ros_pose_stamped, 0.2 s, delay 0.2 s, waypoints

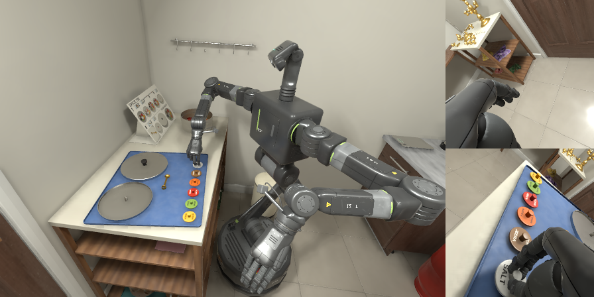R 330 -223 28, 1 0 -100, 51 86 0, 4, tips 15 32 124, 24 51 125, 6 50 124, -10 41 58, -21 41 53. L 377 453 167, 0 0 -100, -94 -34 0, 96, tips 15 12 123, 21 -106 124, 4 -106 125, -13 -107 122, -28 -104 102. Base. Camera 620 681 747, -37 -75 -55, -91 41 5
right_pose: {position: {x: 0.3301, y: -0.2231, z: 0.0275}, orientation: {x: 0.266, y: 0.964, z: 0.002, w: 0.003}}
right_gripper: {position: 0.0039}
right_thumb: {thumb_x: 0.0148, thumb_y: 0.0316, thumb_z: 0.1237}
right_index: {index_x: 0.0236, index_y: 0.0506, index_z: 0.1253}
right_middle: {middle_x: 0.0056, middle_y: 0.0503, middle_z: 0.1242}
right_ring: {ring_x: -0.0096, ring_y: 0.0407, ring_z: 0.0581}
right_little: {little_x: -0.0212, little_y: 0.0408, little_z: 0.0530}
left_pose: {position: {x: 0.3769, y: 0.4525, z: 0.1675}, orientation: {x: 0.818, y: -0.575, z: 0.002, w: 0.001}}
left_gripper: {position: 0.0960}
left_thumb: {thumb_x: 0.0151, thumb_y: 0.0120, thumb_z: 0.1231}
left_index: {index_x: 0.0211, index_y: -0.1057, index_z: 0.1242}
left_middle: {middle_x: 0.0040, middle_y: -0.1062, middle_z: 0.1253}
left_ring: {ring_x: -0.0125, ring_y: -0.1069, ring_z: 0.1216}
left_little: {little_x: -0.0281, little_y: -0.1044, little_z: 0.1022}
base: {forward: 0.0000, left: 0.0000, turn_left: 0.000}

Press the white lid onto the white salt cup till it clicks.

right_pose: {position: {x: 0.3296, y: -0.2260, z: 0.0749}, orientation: {x: 0.267, y: 0.964, z: 0.001, w: 0.002}}
right_gripper: {position: 0.0000}
right_thumb: {thumb_x: 0.0163, thumb_y: 0.0457, thumb_z: 0.1197}
right_index: {index_x: 0.0218, index_y: 0.0426, index_z: 0.1220}
right_middle: {middle_x: 0.0052, middle_y: 0.0453, middle_z: 0.1214}
right_ring: {ring_x: -0.0097, ring_y: 0.0407, ring_z: 0.0578}
right_little: {little_x: -0.0214, little_y: 0.0419, little_z: 0.0507}
left_pose: {position: {x: 0.3773, y: 0.4526, z: 0.1673}, orientation: {x: 0.818, y: -0.575, z: 0.002, w: 0.001}}
base: {forward: -0.0003, left: 0.0003, turn_left: 0.000}
